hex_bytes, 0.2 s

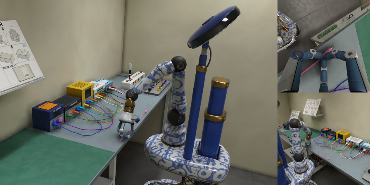R -33 765 1376, -14 90 -42, -96 -22 -16, 6, tips 0 -10 132, 9 5 130, -10 6 133. Base. Camera 1573, 3 33 94, 100 -8 0

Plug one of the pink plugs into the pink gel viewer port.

81E8157A7800800800FCF80080080080F803807800800800800800800
